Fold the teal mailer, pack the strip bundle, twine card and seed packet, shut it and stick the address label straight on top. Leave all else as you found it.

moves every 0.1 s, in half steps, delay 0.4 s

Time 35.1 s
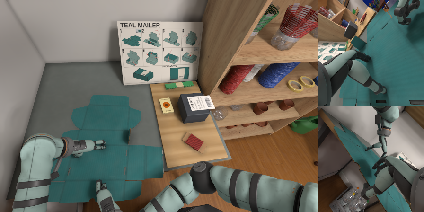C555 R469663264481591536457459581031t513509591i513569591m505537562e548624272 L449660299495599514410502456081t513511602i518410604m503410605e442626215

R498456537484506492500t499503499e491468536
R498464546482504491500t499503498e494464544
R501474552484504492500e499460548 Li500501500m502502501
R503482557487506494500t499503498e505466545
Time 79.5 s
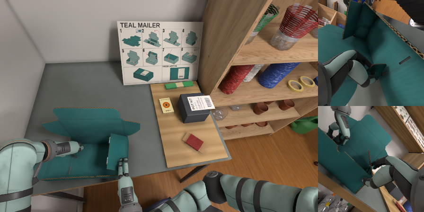C555 R485647276484578560488438577046t518529603i519588605m503586605e561634267 L436653298480592533407493464000t515471591i516459590m505462553e438625210

hold
Rt498495501
R500500500t499499500
R498502499496498498500
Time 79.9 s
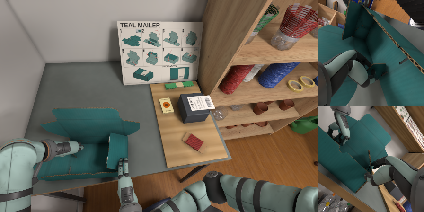C555 R485647276484578560488438577041t519534601i518587605m503586605e561634267 L436653298480592533407493464000t515471591i516459590m505462553e438625210

R498504499494498499500
R498506499492496498500
R496506498490494497500
R501506498491486496500
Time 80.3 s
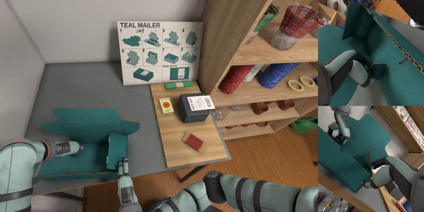C555 R485647277485578560488438577055t516519605i518587605m503586605e561634267 L436653298480592533407493464000t515471591i516459590m505462553e438625210

R505506498492476494500
R508504502490472493500 Lt501484491i503514488
R508500502490470493500e519474565 Lt502482489i504515486
R511498501491468491500e518464571
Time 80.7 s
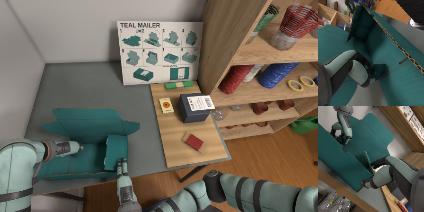C555 R484648276484581556486442580055t516519605i518587605m503586605e561633267 L436653298480592533407493464000t515471591i516459590m505462553e438625210

R511500501491468491500
R507500499492478494500
hold
hold
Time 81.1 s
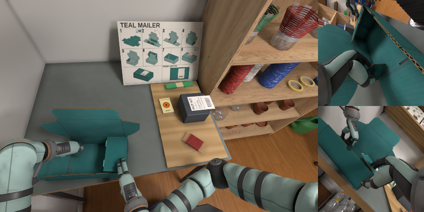C555 R486648276477584548468446578055t516519605i518587605m503587605e565630278 L436653298480592533407493463000t515471591i517460590m505462553e438625210

R501500503498484495500i501495501
R504498506497470492500i500498501m500499500
R506496510497464492500i500501500m500501500
R504496511497464492500t500499500e508424571
